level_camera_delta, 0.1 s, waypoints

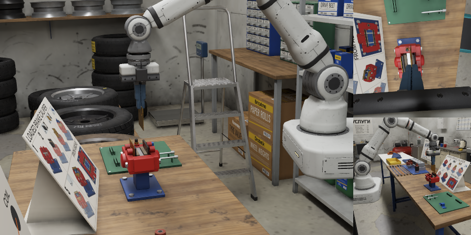R -117 344 1425, -1 100 0, 97 1 25, 0. Base. Camera 589, -1 26 96, 100 3 0

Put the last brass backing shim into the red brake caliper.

R518523461500500499500 B500500500
